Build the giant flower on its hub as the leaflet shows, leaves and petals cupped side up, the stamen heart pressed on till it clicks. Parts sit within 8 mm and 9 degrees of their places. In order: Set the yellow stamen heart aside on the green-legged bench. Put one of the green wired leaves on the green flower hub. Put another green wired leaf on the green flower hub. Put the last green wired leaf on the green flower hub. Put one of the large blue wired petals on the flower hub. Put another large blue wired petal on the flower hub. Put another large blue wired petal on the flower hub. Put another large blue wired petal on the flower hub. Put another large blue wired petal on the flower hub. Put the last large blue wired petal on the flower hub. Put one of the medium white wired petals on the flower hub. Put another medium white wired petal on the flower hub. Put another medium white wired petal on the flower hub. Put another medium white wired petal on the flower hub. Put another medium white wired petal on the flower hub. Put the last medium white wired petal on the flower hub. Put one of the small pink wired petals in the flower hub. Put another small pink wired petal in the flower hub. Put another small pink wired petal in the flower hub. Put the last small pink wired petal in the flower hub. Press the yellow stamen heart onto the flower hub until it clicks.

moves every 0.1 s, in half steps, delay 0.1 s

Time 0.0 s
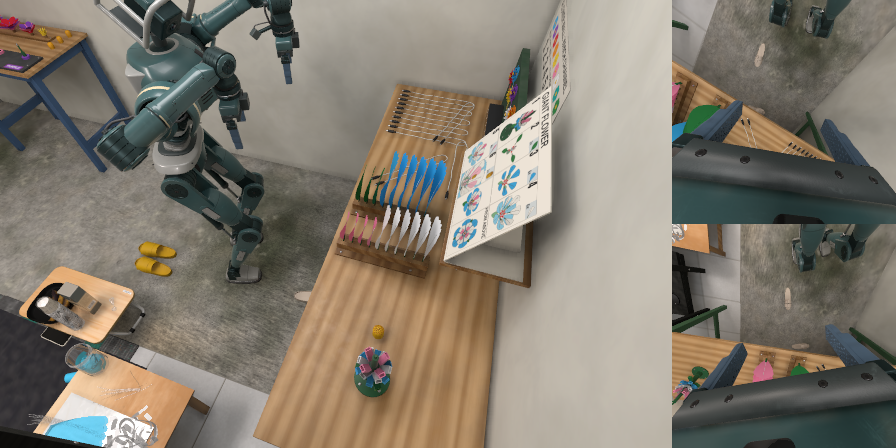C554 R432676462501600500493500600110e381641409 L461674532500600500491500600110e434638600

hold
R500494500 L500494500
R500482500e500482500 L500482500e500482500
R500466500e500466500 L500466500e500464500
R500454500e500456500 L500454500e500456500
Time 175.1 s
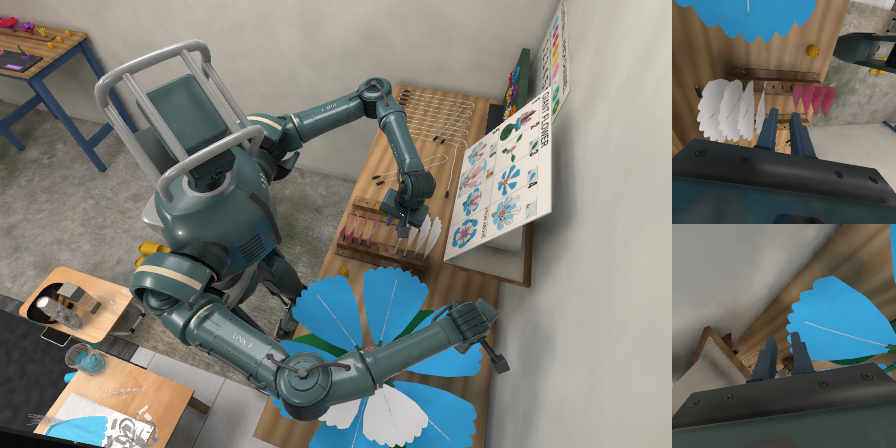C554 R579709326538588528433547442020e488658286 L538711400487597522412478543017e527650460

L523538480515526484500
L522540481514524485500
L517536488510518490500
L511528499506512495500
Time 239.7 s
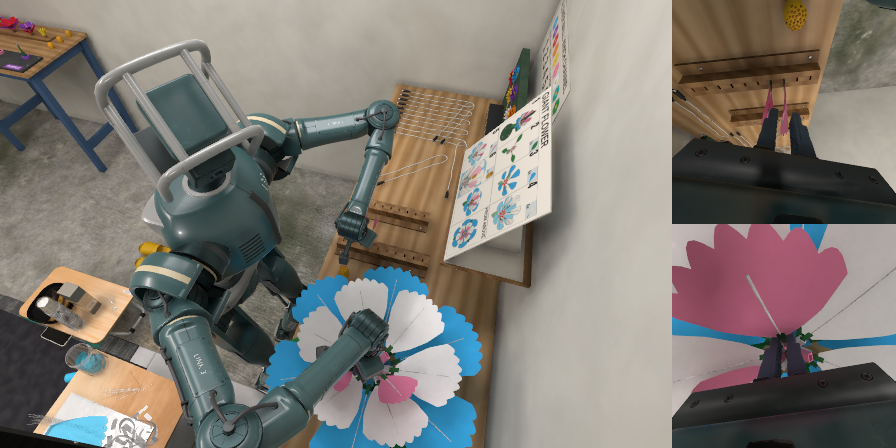C554 R510725310489599495457500590009e464647264 L515735411512587548418481555017e531660452

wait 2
R502500501 L500502503
R503502502 L501504506499500502500
R503504502499502502500 L502506507
R503506502 L502508507
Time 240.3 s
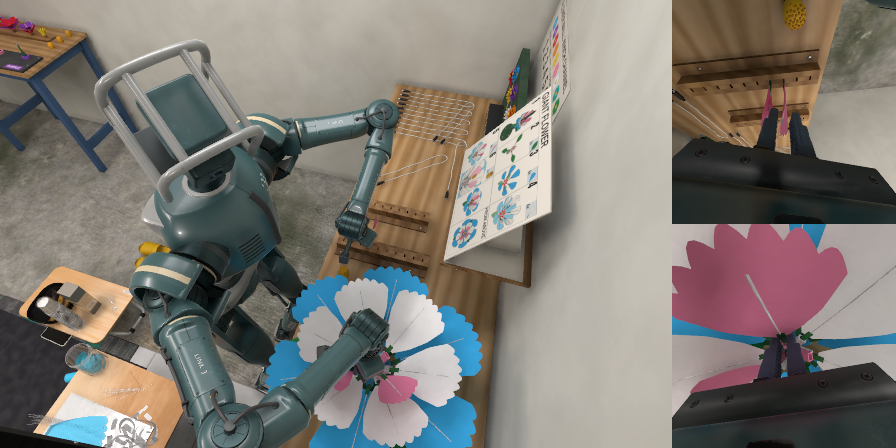C554 R510726310489599494458501591009e465647265 L515736412512587548419481555017e530661453

R505508504500500500500 L502510507
R506508502 L501510506
R506508502 L502510504
R506510502 L502510504
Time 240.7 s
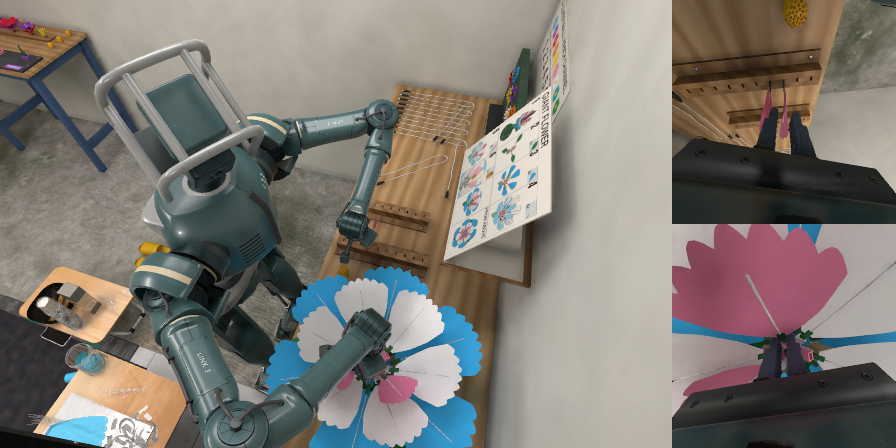C554 R511727311489599494458501591009e466648266 L516738413512587548419481555017e530662454

R506510502 L501510506
R505508504 L501510506
R505508504 L501508506
R506508502 L502508504
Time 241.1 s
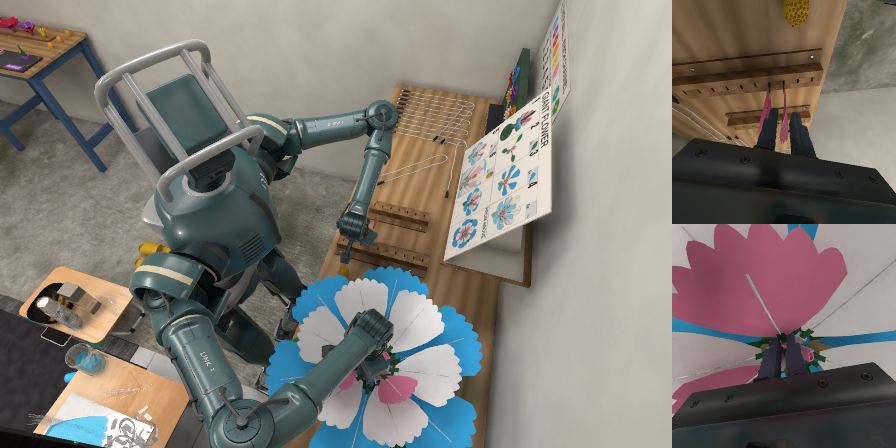C554 R512729311489599494458501591009e468649266 L516740415512587548419481555017e530663455

R506508502 L502510504
R503508502 L502510507
R503508502 L502510507
R506508502 L501510506
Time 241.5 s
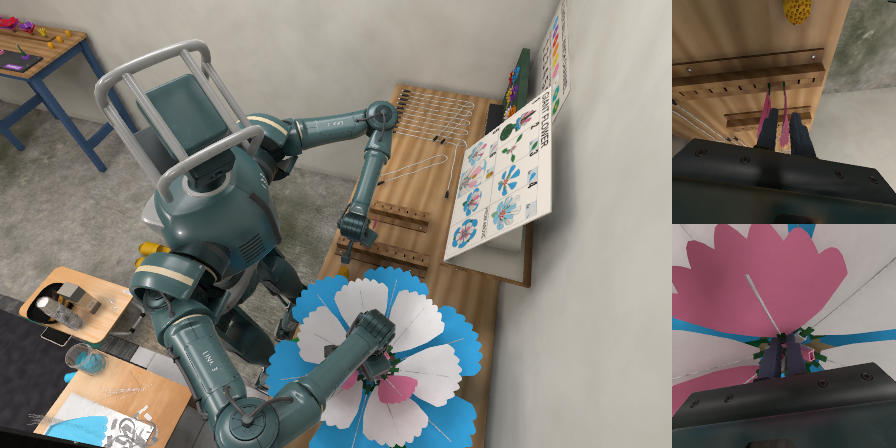C554 R513731312489599494458501591009e469650267 L516742416512587548419481555017e530664456

R506508502 L500506503
R506508502
R505508504
R505508504
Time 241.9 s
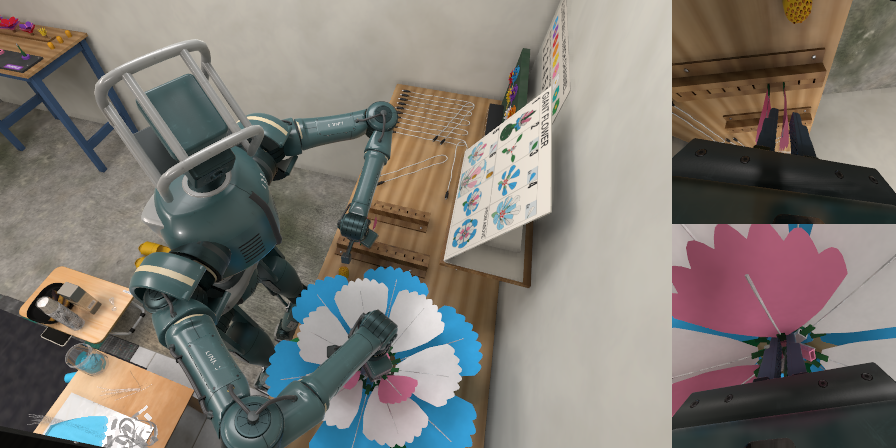C554 R515733312489599494458501591009e470651268 L516743416512587548419481555017e530664456

R503508502
hold
R503504500 L500502500
hold
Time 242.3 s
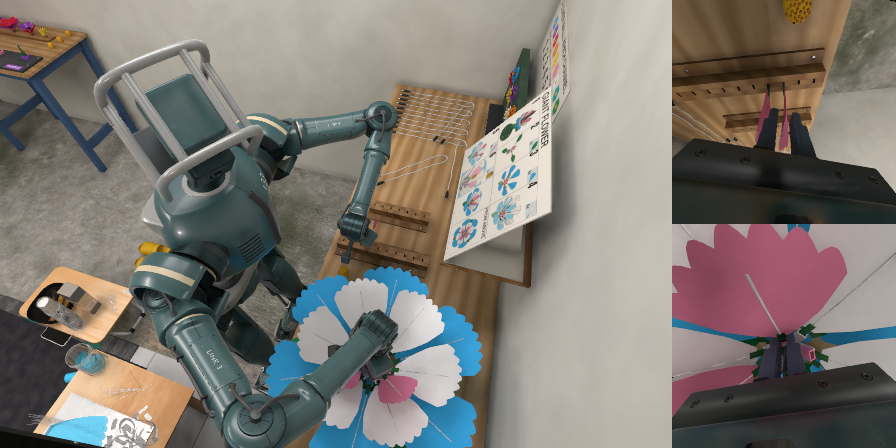C554 R515734312489599494458501591009e471651268 L516743416512587548419481555017e530664456

hold
R500500500500500500500
hold
hold
hold
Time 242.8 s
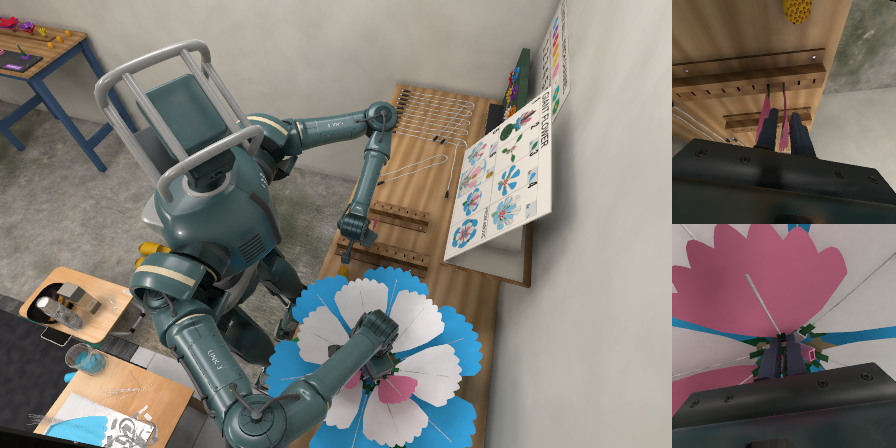C554 R515734312488599494458501591009e471651268 L516743416512587548419481555017e530665456

R500500500500500500510 L500500500500500500483
R500500500500500500507
hold
hold
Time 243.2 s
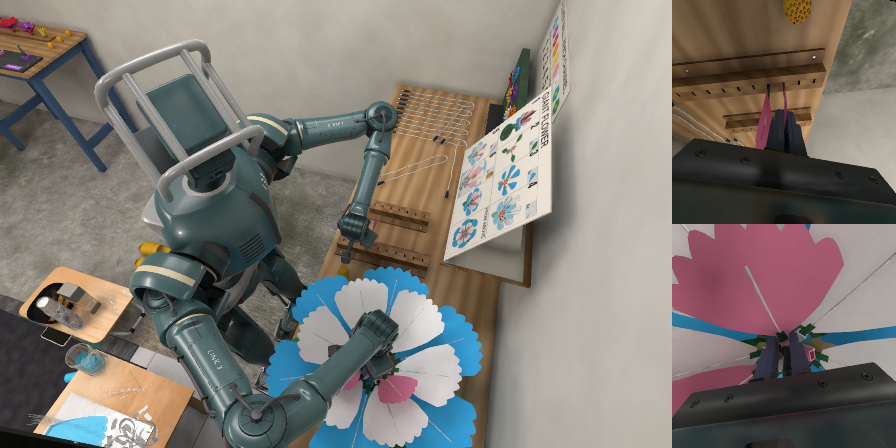C554 R515734312489599494458501591016e471651268 L516743416512587548418481555002e530664456

R503500500 L502496501498500499500
R504496501 L500486500
R505488504 L500476500500500497500
R506478502 L497468500
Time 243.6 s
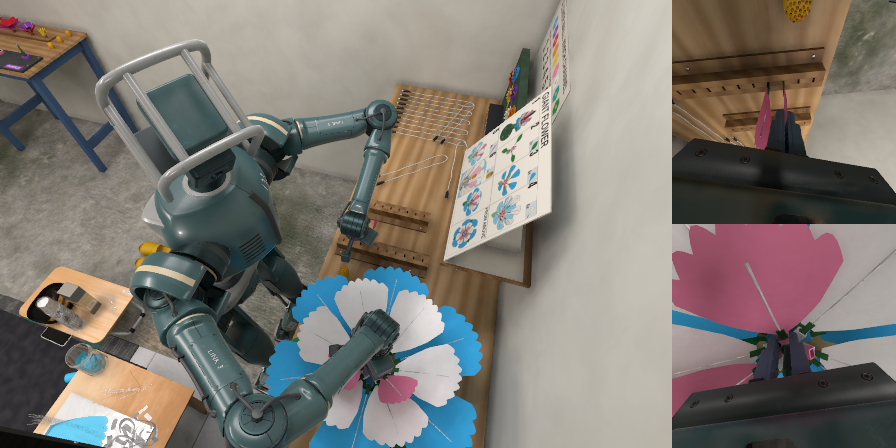C554 R516732313489599494458501591016e471651269 L516741416512587547418482554001e530663457

R506470502501502498500 L494464501498500496500
R500462503500504497500 L491460498497498498500
R494454505498508499500 L487452490496490499500
R487444507500514500500 L477444475489474504500
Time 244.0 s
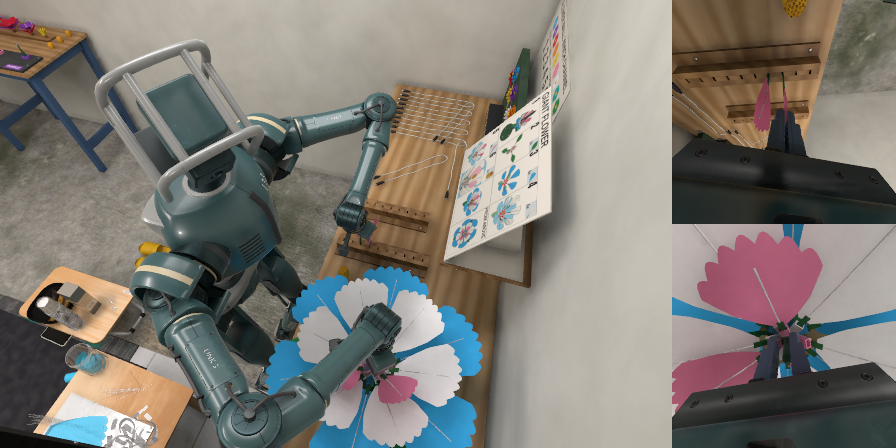C554 R516724313489599494461501592016e469647268 L514731416513588545416485552001e529658459

R481434511501518498504 L470438457481458508500
R479426514500522497500e475460496 L463438444474446510500
R481420518501524496500e476456499 L459436436472440514500
R485418523502524494500e479460501 L461436432472440516500
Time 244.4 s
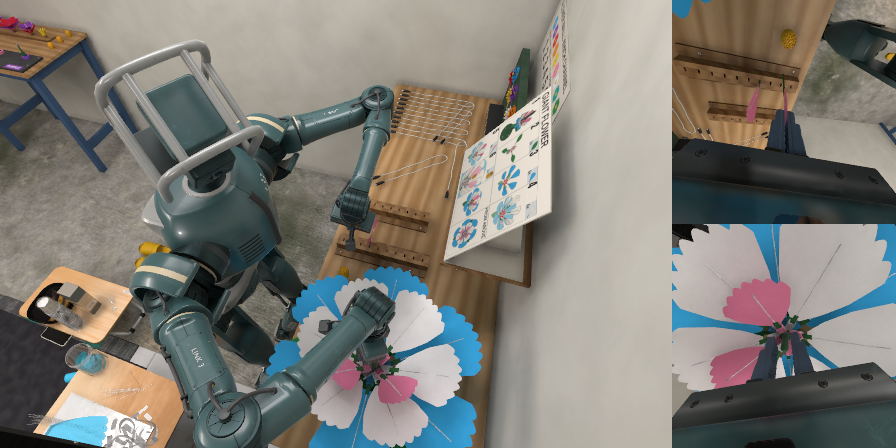C554 R511708317492600497476501597020e464639267 L506717404491595530403484519001e528654461

R488418526502522494500e481462505 L464434432473440519500
R492418530503522492500e482464507 L464432432473440522500
R494418531503522492500e486462512 L468432433475440523500
R492418530503522492500e483460512 L475434430476440525500
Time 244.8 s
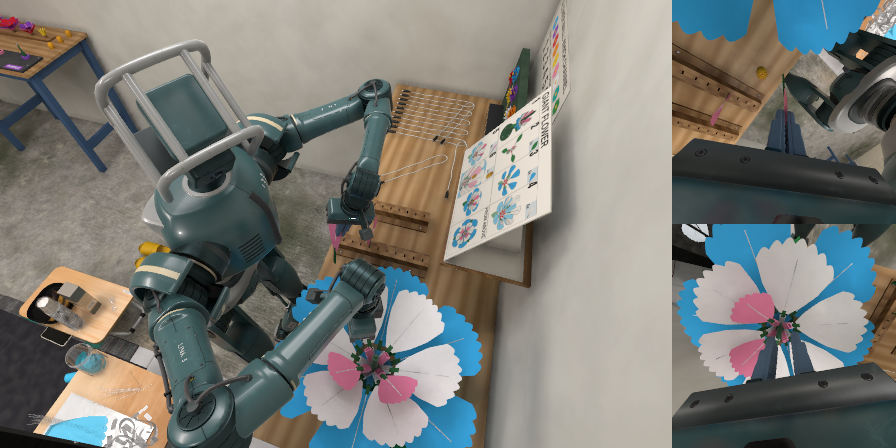C554 R509689323497600500493500600020e460630269 L499702389468595501407469479001e526651463

R491420528503522492500e481464511 L482442431478442526500
R488418529505524491500e479464511 L489448429479442527500
R485418526505524491500e476462512 L498458428482440529500
R482420527505522491500e475462513 L507474425485438529500
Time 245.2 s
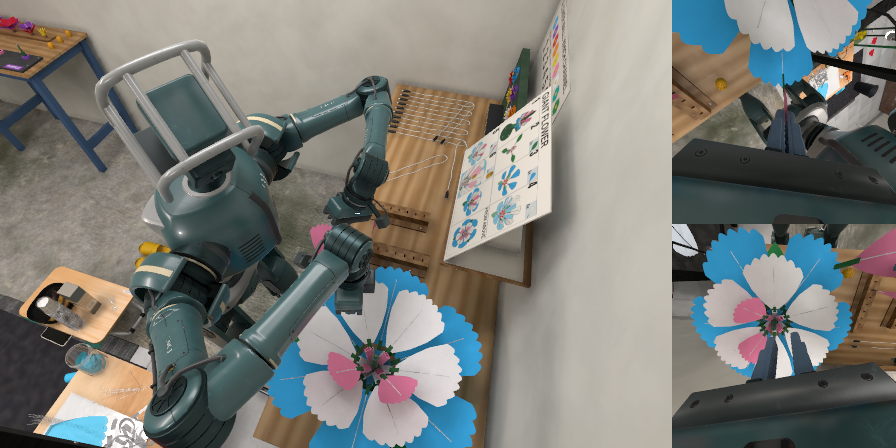C554 R506671330504600503511496599020e455622271 L496690373456585469433447448001e526650465

R484420528506522489500e476464515 L519492426486438527500
R485420526506524489500e475466516 L534512430490436525500
R483424525506522489500e477466517 L547532433496436525500e505504491
R485432523505520491500e478470519 L553554435499438522500
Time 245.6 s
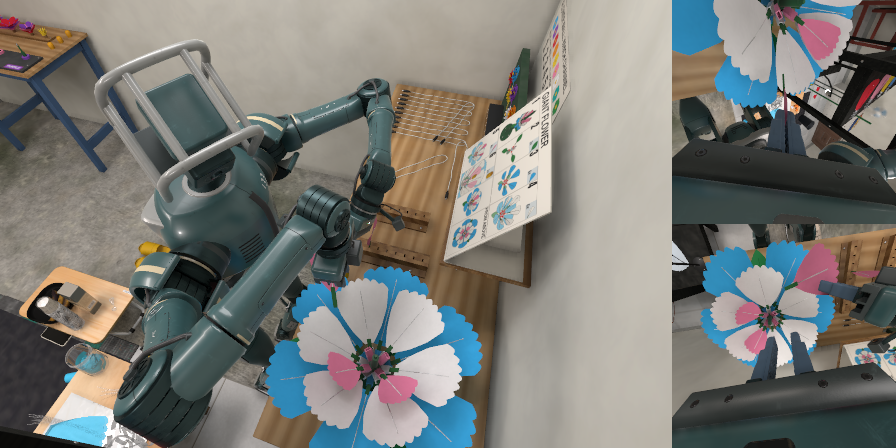C554 R502653336514599506527490596020e450614275 L503692357462573444477433429001e527652463

R487442520503518492500e481474518 L555566441502444517500
R491454515503514492500 L548568451503458512500
R491466511502510494500 L536560462502474507500
R495478506501506496500 L521544476500488503500
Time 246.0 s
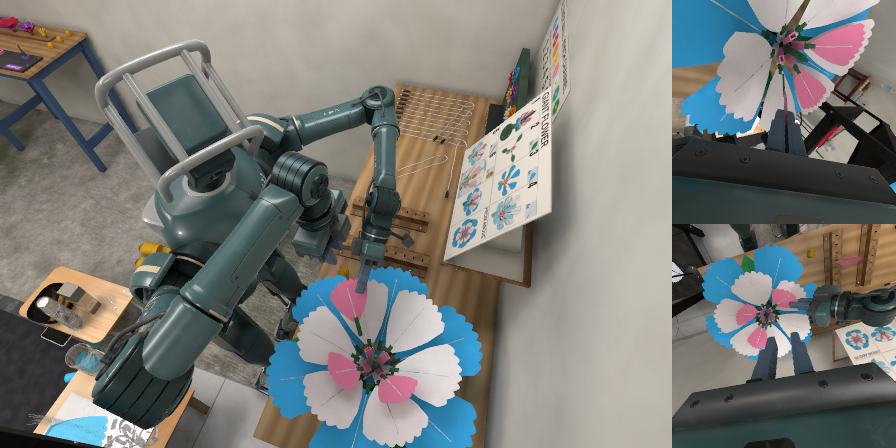C554 R500642339520598507537486592020e446610278 L513705346474571434508434425001e529654456

R496488505501504498500 L510528487500496500500
hold
hold
hold
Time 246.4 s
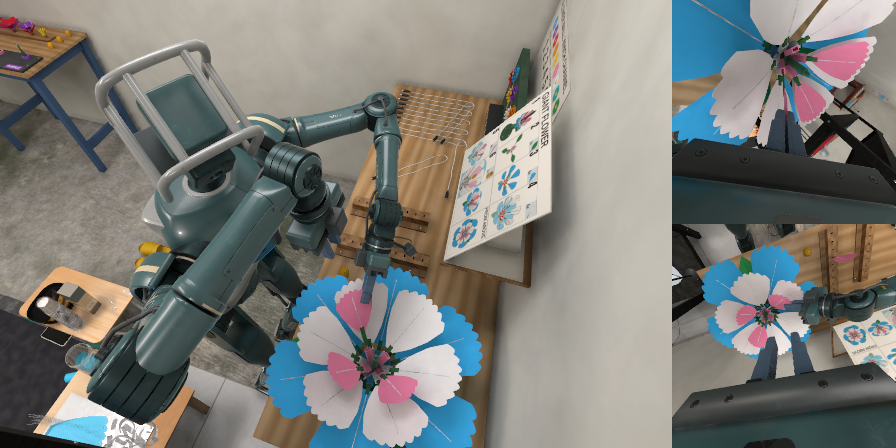C554 R499641340521598507539485591020e446609279 L514709344475571434509434426001e530656455

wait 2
L498502499500498500500
L498502499499496502500
L500504497500494503500
L501508496
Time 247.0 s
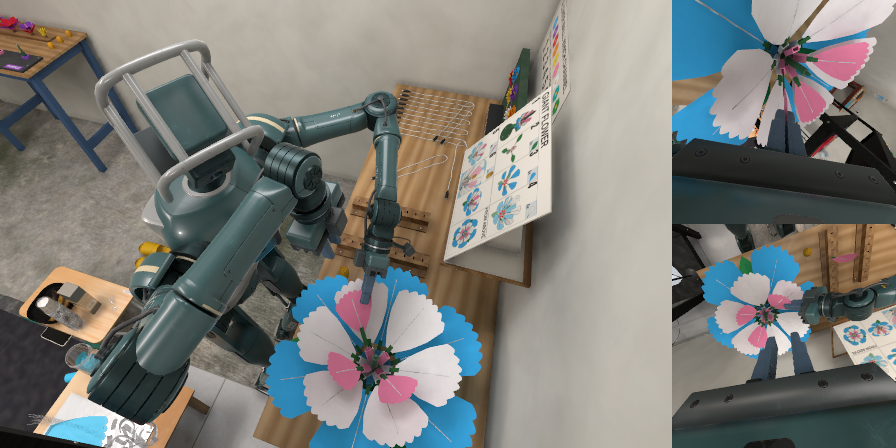C554 R499641340521598507539485591020e446609279 L514709344476570433511434426001e530656455

L502508494
L504510495
L504510495
L501508496
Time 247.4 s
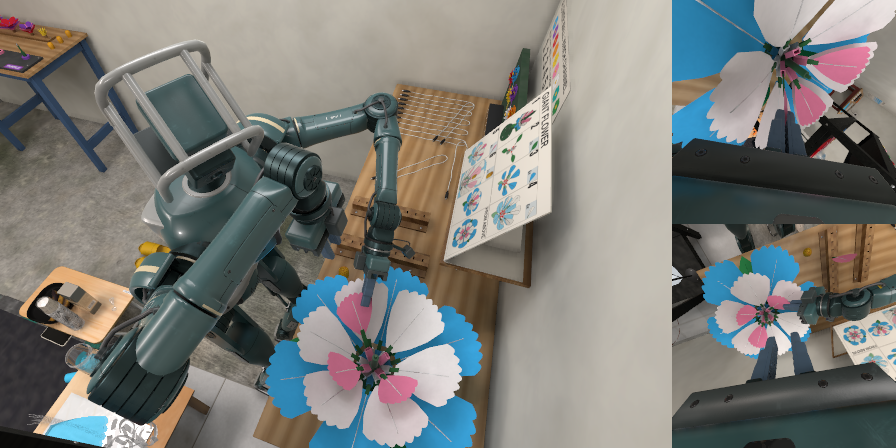C554 R499641340521598507539485591020e446609279 L514711343476571433513434426001e530656453

L501508496
L502510494
L502510494
L504508495
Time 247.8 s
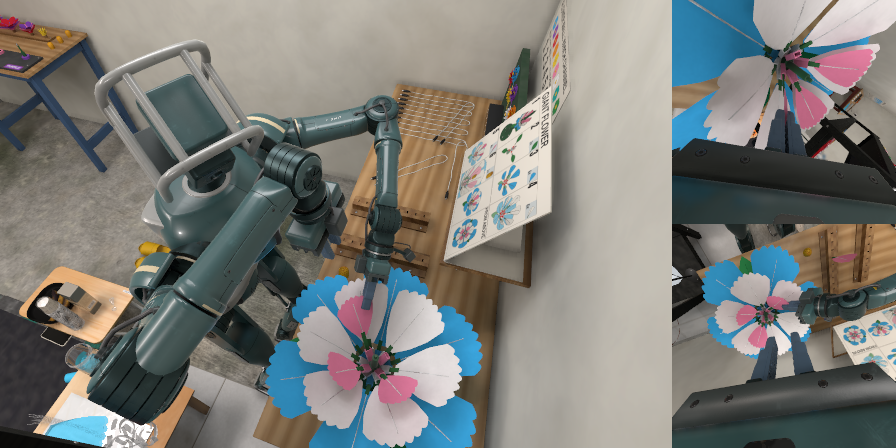C554 R499641340521598507539485591020e446609279 L515713341476571433512434426001e530657452

L504508495
L501508496
L501510496498500499500
L502510497
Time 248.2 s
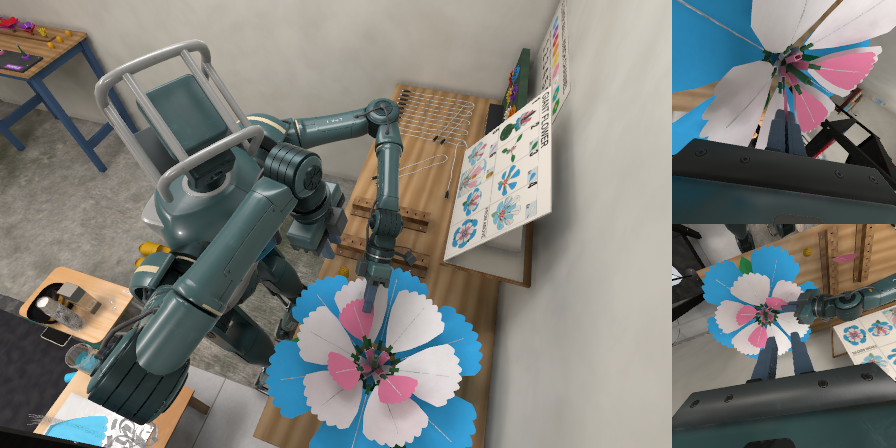C554 R499641340521598507539485591020e446609279 L515715340476570433512434426001e531659451

L502510497
L504510495498500499500
L502510494
L501510496
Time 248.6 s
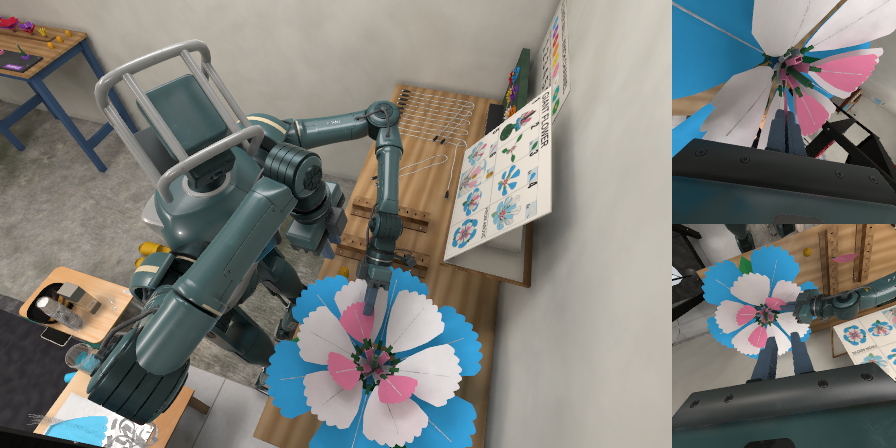C554 R499641340521598507539485591020e446609279 L516717339477570432512433427001e531660450

L502508497
L501504498
hold
hold
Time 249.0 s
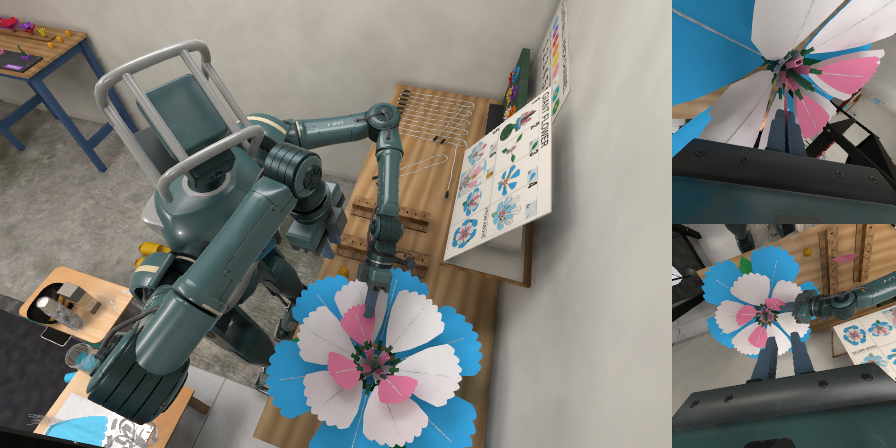C554 R499641340521598507539485591020e446609279 L516718339477569432512432427001e531661449

L500502500500500500516
hold
hold
hold
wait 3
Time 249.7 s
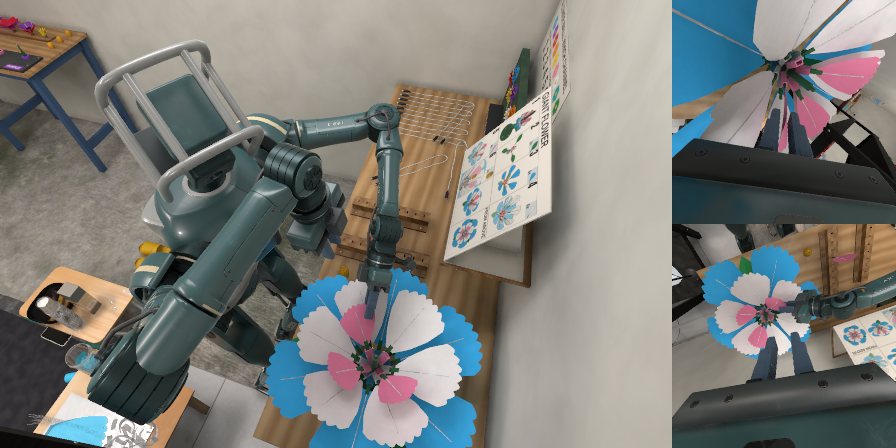C554 R499641340521598507539485591020e446609279 L516719339477569432512432427017e531661450

hold
L500496503
L503488510
L507478520
L511468531
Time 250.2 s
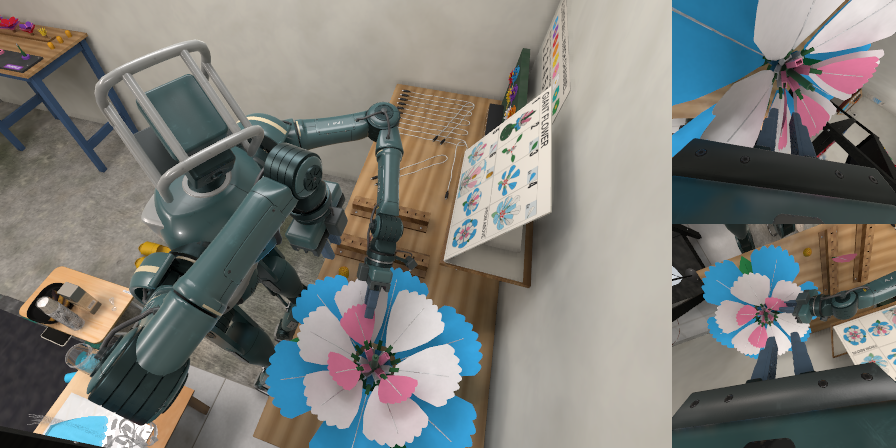C554 R499641340521598507539485591020e446609279 L516717340477570432512433427017e531660452

L516464545501504496500
L518470562504512488500
L521478577507522478500
L526490591510534467500
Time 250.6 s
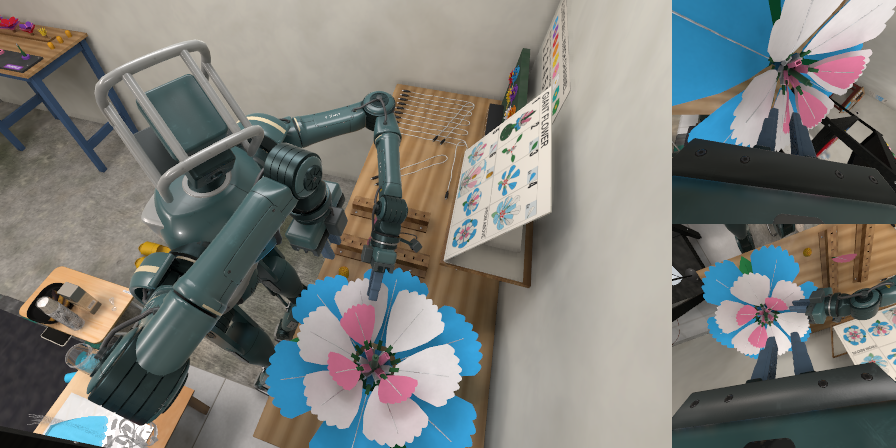C554 R499641340521598507539485591020e446609279 L520710352478572435503433425017e527658464

L527500596512540461500e473488558
L524508597512542461500e471492558
L522512595512544464500e469496557
L521516591512544469500
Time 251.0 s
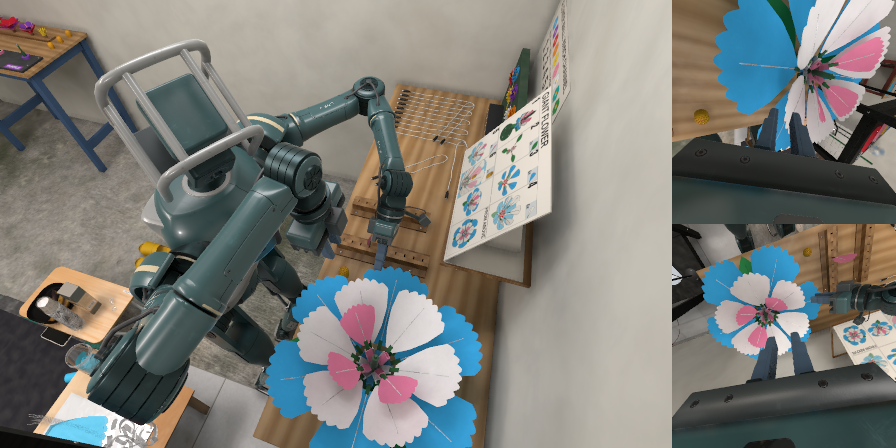C554 R499641340521598507539485591020e446609278 L526710373482583447462444426017e520656478

L519518587509542472500
L514520584508542473500
L512522580507542478500
L510524576506542482500
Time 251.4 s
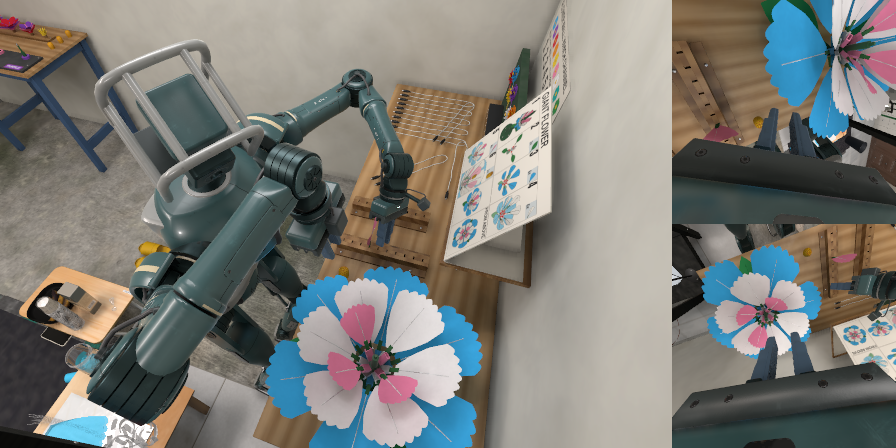C554 R499641340521598507539485591020e446609278 L530714392485589457430460441017e513659488

L508526572505542484500
L504526566504542485500
L501528564503542487500
L501530561500542490500
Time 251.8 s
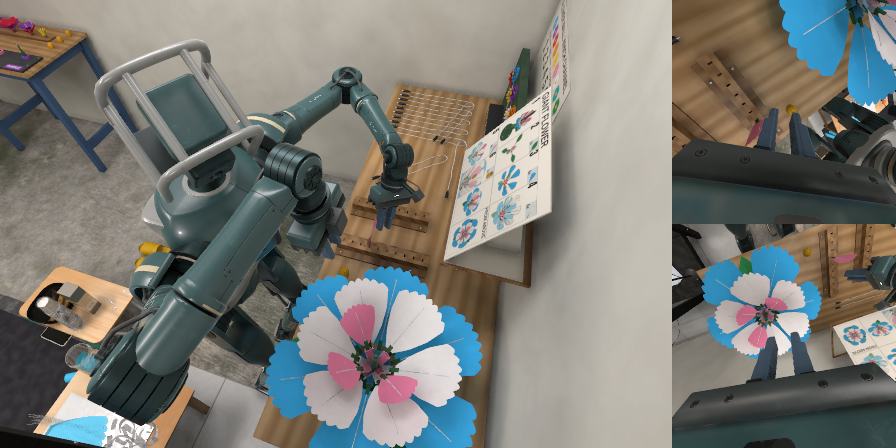C554 R499641340521598507539485591020e446609278 L531720408484592465410471466017e506662495

L501530558499542492500
L499530554498542493500
L495530549498540493500
L494532541498534496500
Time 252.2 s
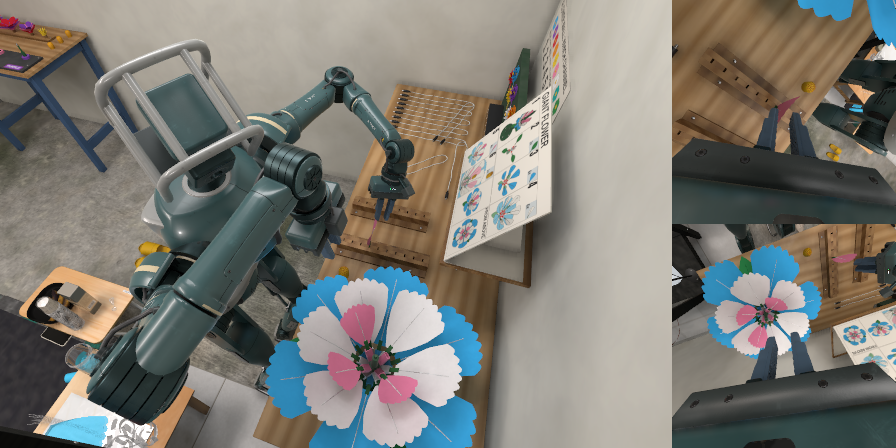C554 R499641340521598507539485591020e446609279 L531726420479593469403477497017e500664500

L495530529500526497500e495502506
L496526515498516499500e498500503
L496518505498508499500
hold
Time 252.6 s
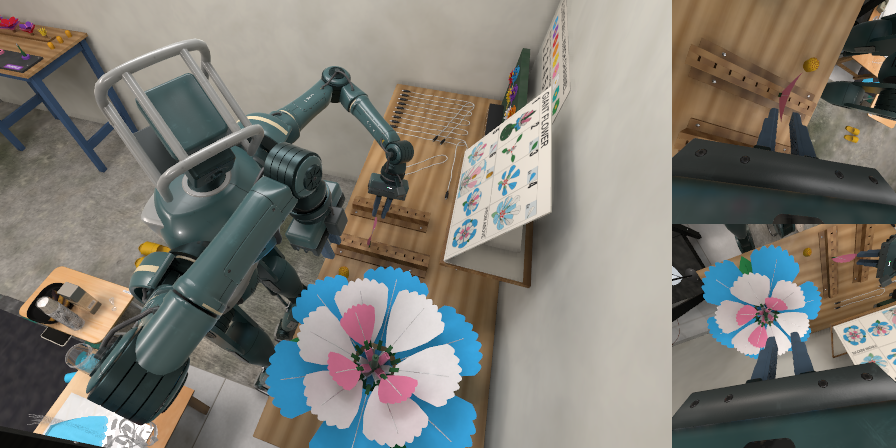C554 R499641340521598507539485591020e446609279 L530732426476593471403479514017e499665501

L499502502
hold
hold
L498510496
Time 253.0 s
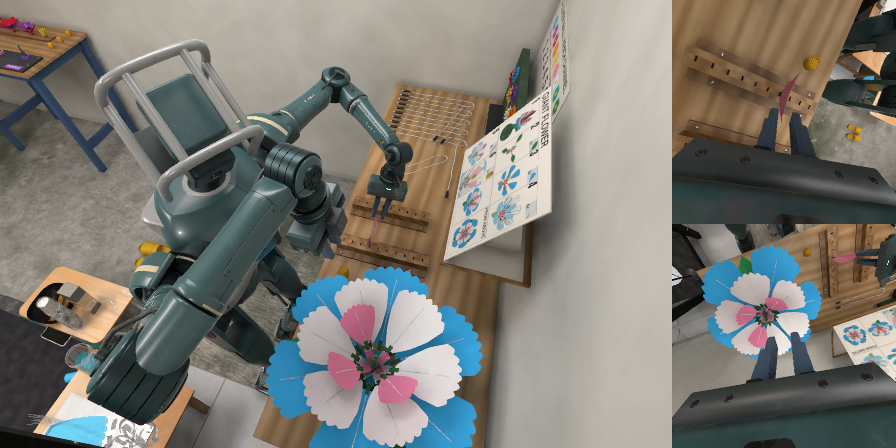C554 R499641340521598507539485591020e446609279 L530733426476593472403479514017e499665501

L496520492502500501500
L493528490
L493530490
L493528492
